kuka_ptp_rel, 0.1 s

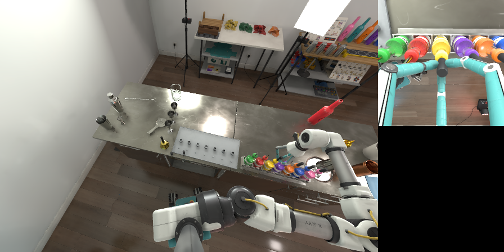R joints 78 120 -81 104 -86 88 -51, 209 -625 254, -1 -1 -100, -82 -57 2, 12, tips 0 -11 199, 13 7 199, -9 6 199. Torso joints 536. Base. Camera 36 -25 1144, 49 -8 -87, -17 -98 -1

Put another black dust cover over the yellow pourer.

PTP_REL {A1 -0.14, A2 -0.01, A3 -0.58, A4 -0.01, A5 -0.10, A6 -0.70, A7 -0.03}
GRIP(0.0)
